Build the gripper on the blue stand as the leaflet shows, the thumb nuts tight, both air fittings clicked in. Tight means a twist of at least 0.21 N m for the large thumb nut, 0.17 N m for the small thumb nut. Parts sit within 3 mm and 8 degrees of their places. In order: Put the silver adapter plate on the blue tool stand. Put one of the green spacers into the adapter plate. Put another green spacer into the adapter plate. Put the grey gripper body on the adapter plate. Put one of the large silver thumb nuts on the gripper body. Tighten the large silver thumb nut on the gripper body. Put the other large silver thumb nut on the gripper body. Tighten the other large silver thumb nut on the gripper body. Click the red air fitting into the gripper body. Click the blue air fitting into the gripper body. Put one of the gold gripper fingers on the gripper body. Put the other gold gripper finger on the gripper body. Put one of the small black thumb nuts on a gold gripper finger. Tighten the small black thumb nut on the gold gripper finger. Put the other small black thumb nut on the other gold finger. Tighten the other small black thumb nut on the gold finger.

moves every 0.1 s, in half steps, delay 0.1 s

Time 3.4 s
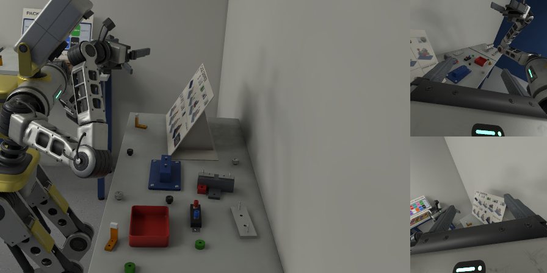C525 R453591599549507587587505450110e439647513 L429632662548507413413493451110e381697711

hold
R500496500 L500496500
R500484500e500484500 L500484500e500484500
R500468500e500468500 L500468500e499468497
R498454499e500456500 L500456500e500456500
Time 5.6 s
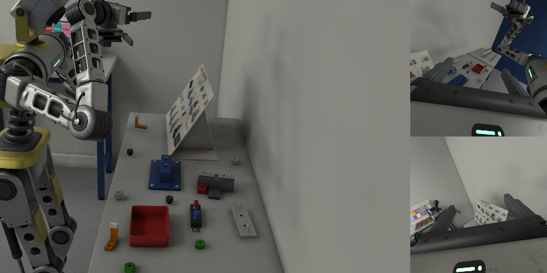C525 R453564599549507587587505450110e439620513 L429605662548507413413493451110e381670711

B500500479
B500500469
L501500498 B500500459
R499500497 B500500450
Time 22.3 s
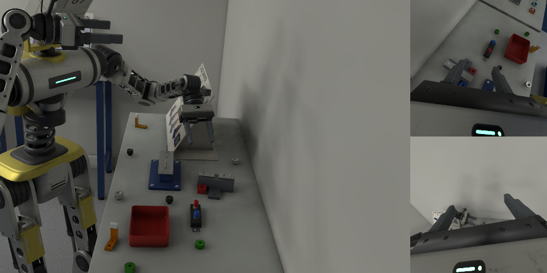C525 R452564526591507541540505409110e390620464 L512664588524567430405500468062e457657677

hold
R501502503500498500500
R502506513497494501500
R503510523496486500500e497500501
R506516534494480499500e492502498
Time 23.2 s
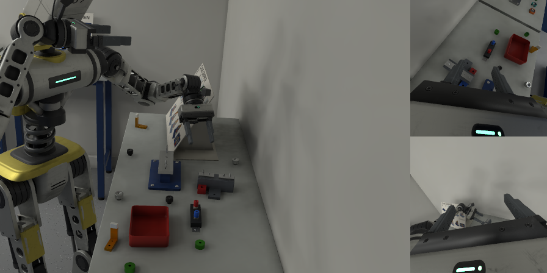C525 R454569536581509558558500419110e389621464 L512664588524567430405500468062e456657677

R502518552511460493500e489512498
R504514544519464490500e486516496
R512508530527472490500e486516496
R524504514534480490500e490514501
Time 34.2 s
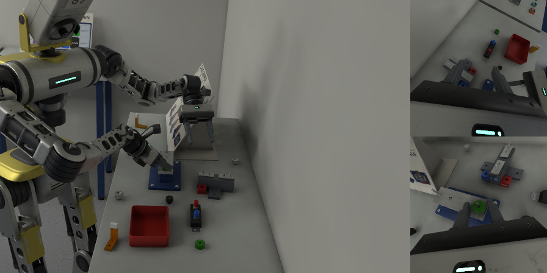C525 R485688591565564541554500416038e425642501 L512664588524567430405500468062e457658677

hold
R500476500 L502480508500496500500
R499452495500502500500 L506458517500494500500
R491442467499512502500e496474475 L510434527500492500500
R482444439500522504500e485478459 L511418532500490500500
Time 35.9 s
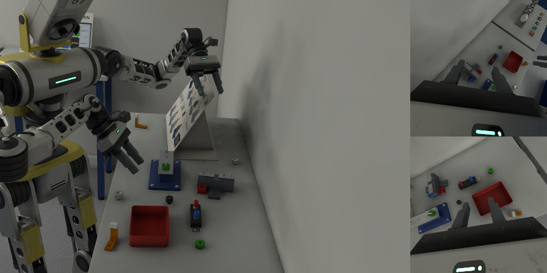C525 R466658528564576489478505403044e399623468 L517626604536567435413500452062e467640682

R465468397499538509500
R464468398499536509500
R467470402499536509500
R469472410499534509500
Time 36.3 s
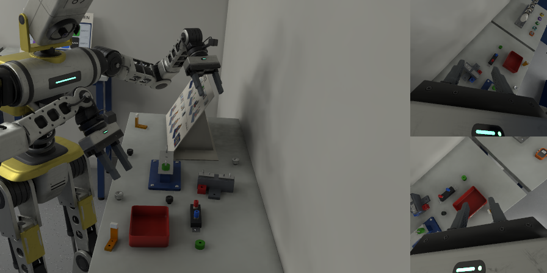C525 R459652509555579474455503411044e389619463 L517626604536567435412500452062e467640682

R476478430500526507500
R483486453500518504500
R492492474499510502500
hold
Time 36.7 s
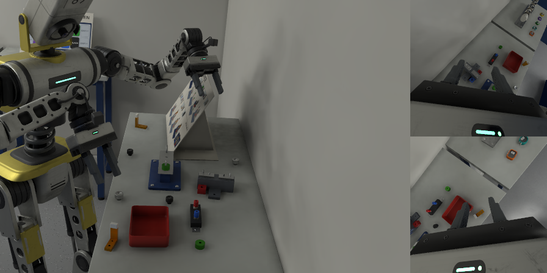C525 R454648493545582465438500421044e381616461 L517626604536567435413500452062e467640682

hold
hold
B500500504
B500500515
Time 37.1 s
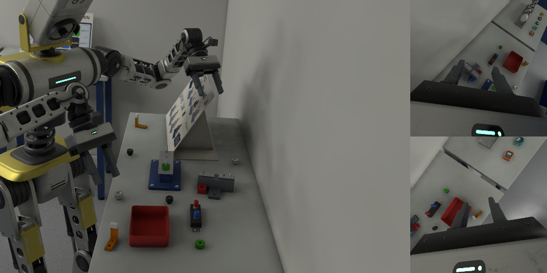C525 R454647492545582464437500422044e381615461 L517626604536567435413500451062e467640682

B500500531
R501500503 L500500504 B500500546
B500500558
R502500501 B500500566
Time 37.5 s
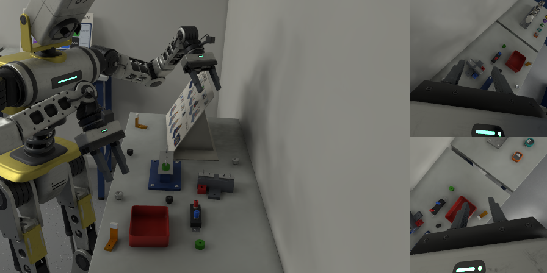C525 R461647498548582467444500417044e391615461 L515626615541567438417500445062e459640688

R502500501 B500500570
L499500502 B500500569
B500500564
B500500555
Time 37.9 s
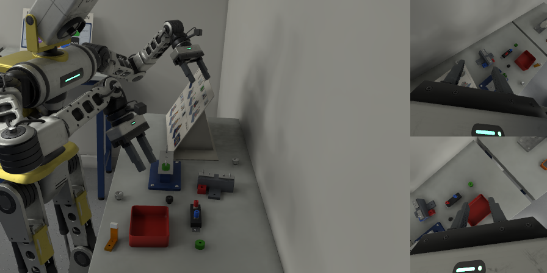C525 R478647516553582478461500408044e416615465 L507626641553567448430500429062e437641701

L501500498 B500500542
R499500497 B500500526
L502500497 B500500510
R498500496
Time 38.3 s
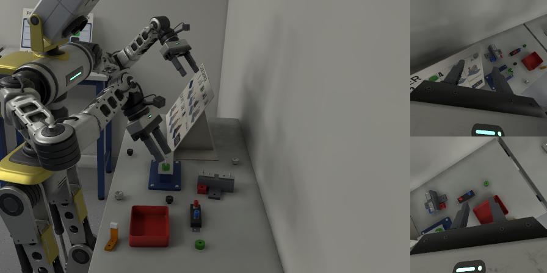C525 R486647529556582485474500403044e432615470 L498626656559567455440500420062e421641707

hold
R500500500
L500500500
hold
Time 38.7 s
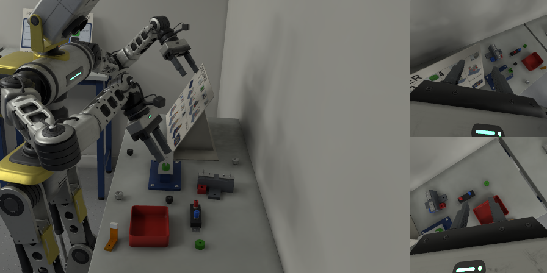C525 R486647528556582485474500404044e431615469 L498626656559567455440500420062e422640707

hold
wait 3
R511516493498510499500
R522534485497524498500
R534554478498536496500
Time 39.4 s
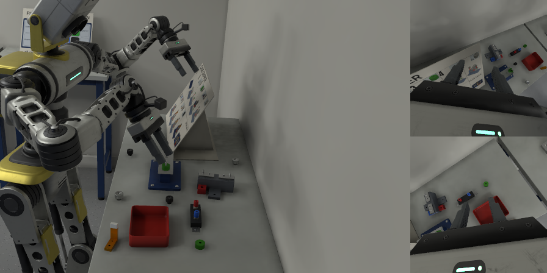C525 R487650527555581481469499405044e432616470 L498626656559567455440500420062e422640707

R541568473498546496503
R546576469496550495500
R549576468494552494500
R547576467494552494500
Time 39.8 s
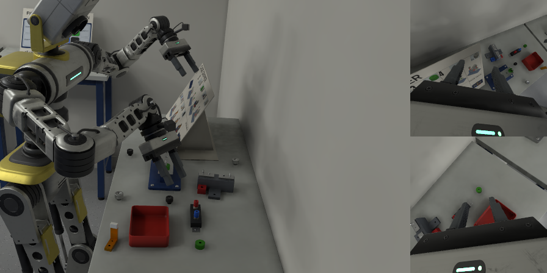C525 R498666520546579459435498424047e440625478 L498626656559567455440500420062e422640707

R546578469494554494500
R545578470494554494500
R544578472496552495500
R543574474496548495500
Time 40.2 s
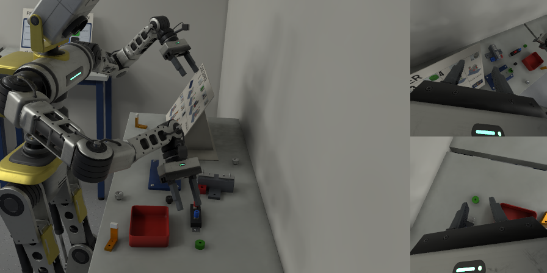C525 R506681515531576442413498451047e446632487 L498626656559567455440500420062e422640707

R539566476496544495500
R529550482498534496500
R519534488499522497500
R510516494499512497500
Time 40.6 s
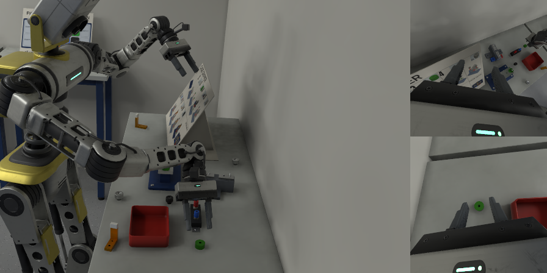C525 R513693510514573434402499478047e451638500 L499626656559567455440500420062e422640707

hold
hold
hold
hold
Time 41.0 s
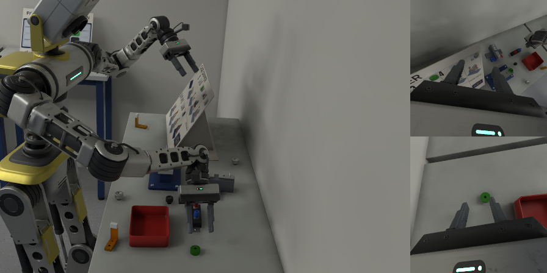C525 R514695510513573433402500481047e452639502 L498626656559567455440500420062e422640707

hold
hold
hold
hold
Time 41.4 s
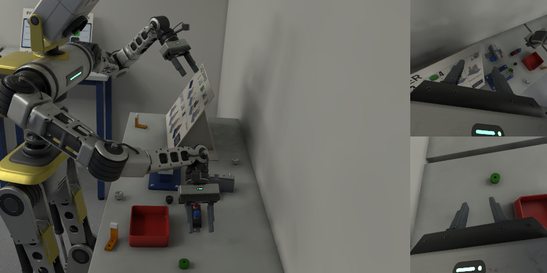C525 R514695510513573433402500481047e452639502 L498626656559567455440500420062e422640707

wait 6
R499500495500488500500
R496500486498474499500
R493500475498462496500
R493500473498454496500
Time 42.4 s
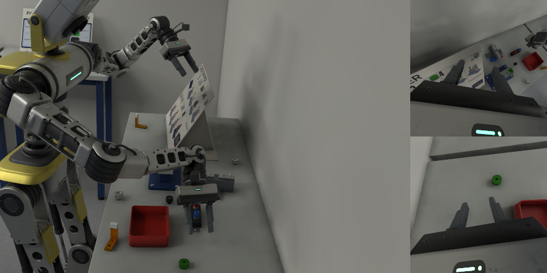C525 R514694508519573434404500472047e450639498 L499626656559567455440500420062e422640707

R491500472498448496500
R491500472498446496500e447476423
R490500473496446495500
R490500473497446494500
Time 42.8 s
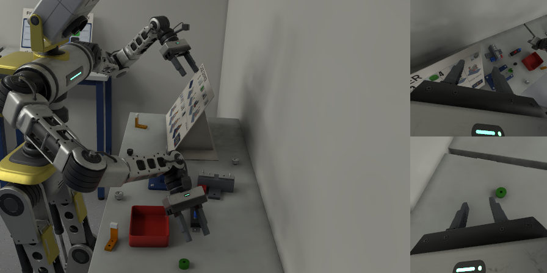C525 R512694502547570446424502436047e437635479 L498626656559567455440500420062e422640707

R489500475499446495500
R489500475498446496500
R486500476498446496500
R486498476498446496500
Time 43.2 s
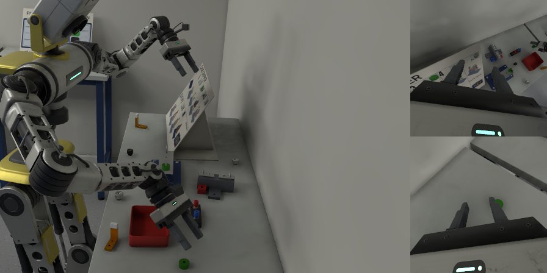C525 R510695497565567465451503413047e426631469 L498626656559567455440500420062e422640707

R485498478498444496500
R484500479499446495500
R484500479499448495500
R485500482498452496500
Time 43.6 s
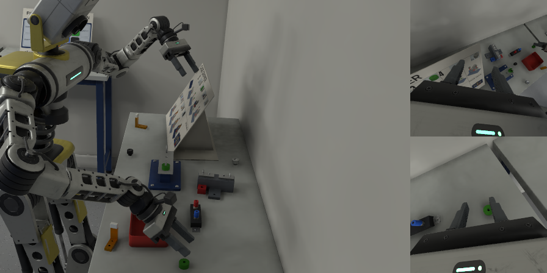C525 R506694492576565492489502401047e411626460 L498626656559567455440500420062e422640707

R487498486498464496500
R492500491499476497500
R496500495501486498500
hold
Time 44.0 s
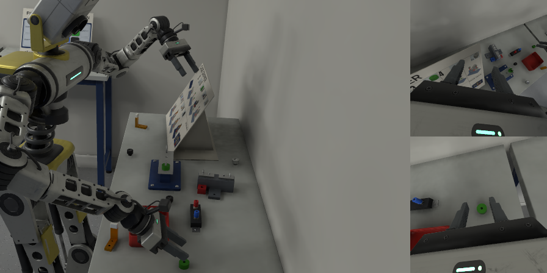C525 R504694489577563513516500401047e405622458 L498626656559567455440500420062e422640707

hold
hold
hold
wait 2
R506518501
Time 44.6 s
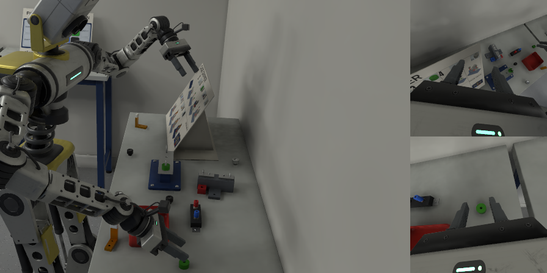C525 R504694488577562515519500402047e405621458 L498626656559567455440500420062e422640707

R511534502
R508538502
R506528501
R503524499
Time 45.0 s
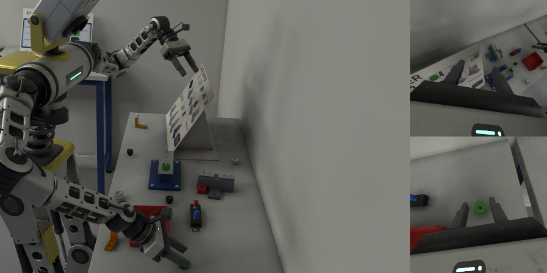C525 R505701489577562515519500402047e407626459 L499626656559567455440500420062e422640707

R503520499
R500512500
hold
hold
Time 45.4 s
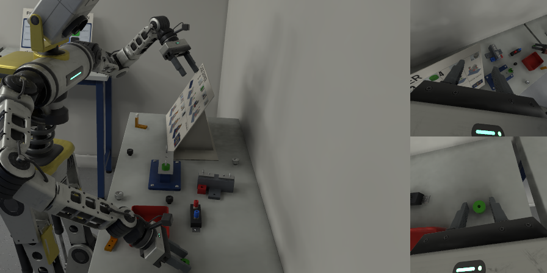C525 R506704489577562515519500402047e408628460 L498626656559567455440500420062e422640707

R498502499499500502460
R500502500499500502460
R500500500500500500461
hold
hold
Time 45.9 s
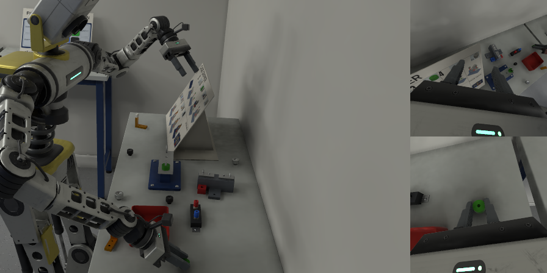C525 R506704489576563514519500402026e408628460 L499626656559567455440500420062e422640707

hold
R501476505
R499454513500498500500
R494438538500494500500
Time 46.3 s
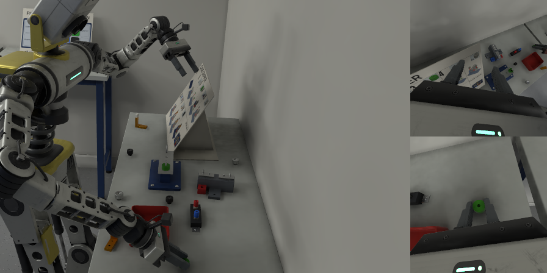C525 R506702489577563515519500402026e408627459 L499626656559567455440500420062e422640707

R489432563500488500500
R488428576500486500500
R489428579500486500500
R488434585500486500500
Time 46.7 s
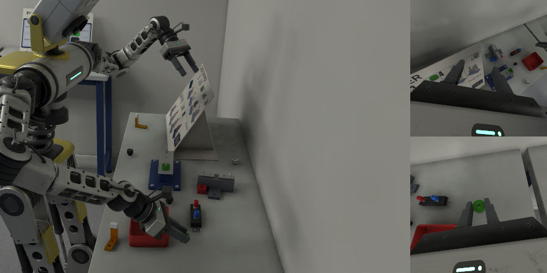C525 R504688501576562520525500403026e407618458 L498626656559567455440500420062e422640707

R486444591500484500500
R485456598500484500500
R484468604500484500500
R483482606500484500500e553494519
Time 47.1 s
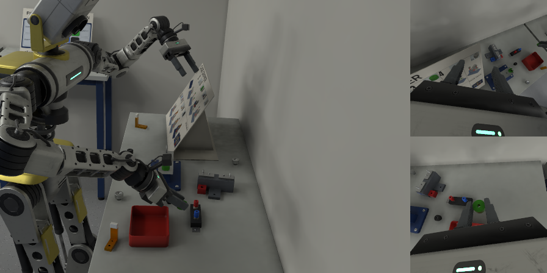C525 R500675522572563529537500407026e414614460 L498626656559567455440500420062e422640707

R482494607502486501500
R483498608502486501500
R483500608500486500500
R482500607500486500500
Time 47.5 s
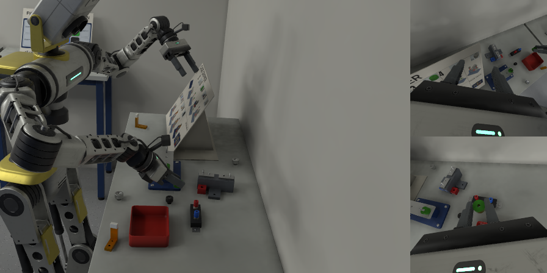C525 R497673543569563536546500411026e424614465 L498626656559567455440500420062e422640707

R482500607500484500500
R482500607500484500500
R483498608501486498500
R482500607501486498500
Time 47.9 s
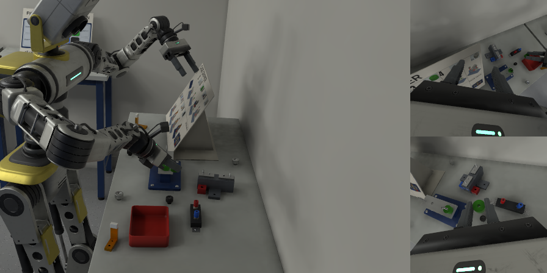C525 R492673568564563544556500417026e442618479 L498626656559567455440500420062e422640707

R482500607500486500500
R482502607500486500500
R482506607502486501500
R482508607502486501500
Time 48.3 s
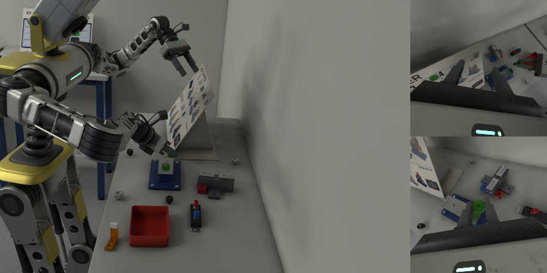C525 R488674592560563550564500423026e454622496 L499626656559567455440500420062e422640707

R481510605500486500500
R481512600500486500500
R484516592500486500500
R488518565
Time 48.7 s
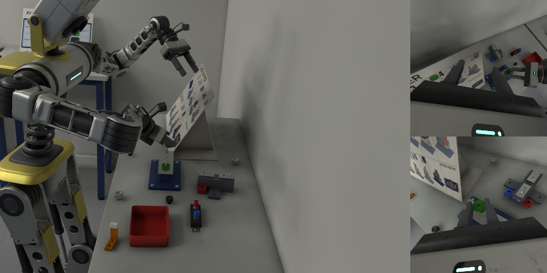C525 R485676611555563555571500429026e459624511 L498626656559567455440500420062e422640707

R493520535500496500500
R497514512
hold
hold
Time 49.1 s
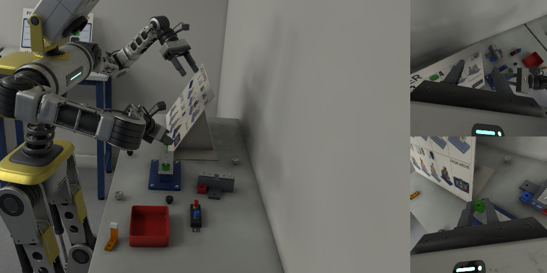C525 R483680621552563557574500433026e460627519 L498626656559567455440500420062e422640707

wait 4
R500502500
R500506500
R500510500
R500512500
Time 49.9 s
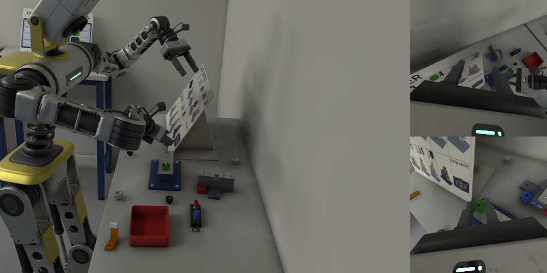C525 R483680621552563557574500433026e460627519 L498626656559567455440500420062e422640707

R500512500
R500510500
R500510500
R500510500
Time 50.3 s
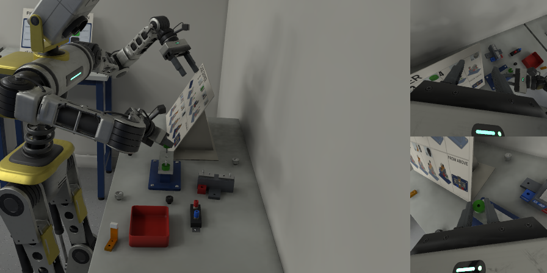C525 R483682621552563557574500433026e460629519 L498626656559567455440500420062e422640707

R500510500
R500512500
R500512500
R500510500
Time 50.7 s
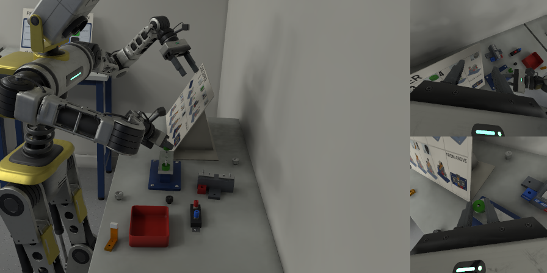C525 R483685621552563557574500433026e459630520 L498626656559567455440500420062e422640707

R500510500
R500510500
R500510500
R500510500
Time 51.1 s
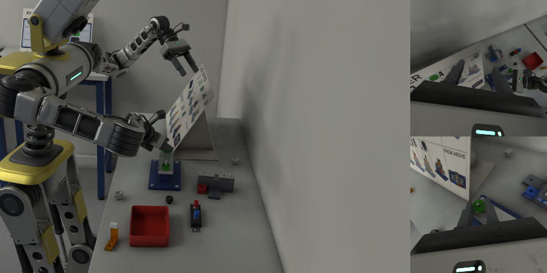C525 R484687621552563557574500433026e459632520 L498626656559567455440500420062e422640707

R498508499
hold
R500502500
hold
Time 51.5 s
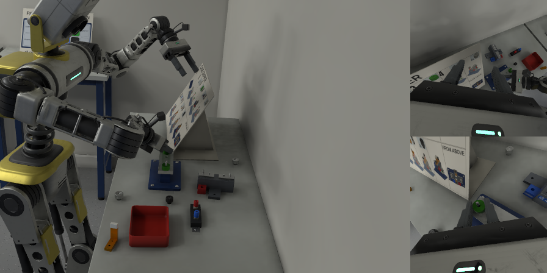C525 R483688621552563557574500433026e459633520 L498626656559567455440500420062e422640707

hold
R500502500500500500512
hold
hold
hold
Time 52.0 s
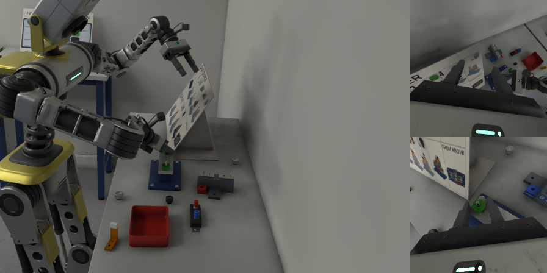C525 R483689621552563557574500433038e459633520 L498626656559567455440500420062e422640707

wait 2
R500476500
R504452498500502500504
R522434485499514502500
R545432470498526503507
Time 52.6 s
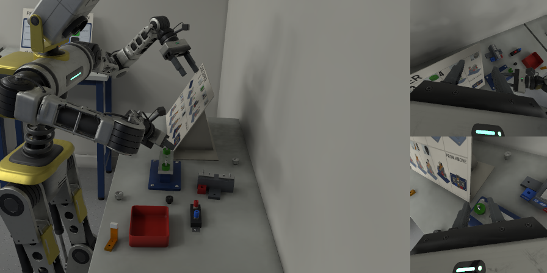C525 R484682620553563557573500431042e460630519 L498626656559567455440500420062e422640707

R566448457499536506500
R581472448498542508506
R588488440496546507500
R590498437496550507506
